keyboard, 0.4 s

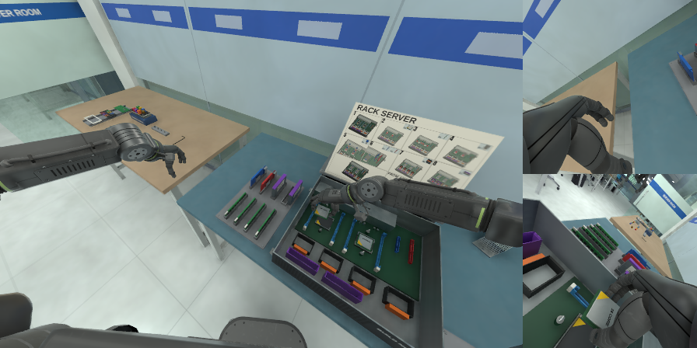R 224 554 346, -1 100 0, -87 0 50, 46, tips 13 10 104, 20 69 106, 5 69 105, -8 36 49, -18 34 44. L -290 420 436, 0 100 0, -8 0 -100, 58, tips 13 -4 105, 20 -75 105, 6 -74 105, -8 -34 56, -18 -33 50. Base. Camera 637, 0 72 69, 100 0 0

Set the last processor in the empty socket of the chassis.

R> d16 f31 w2 e2 x15
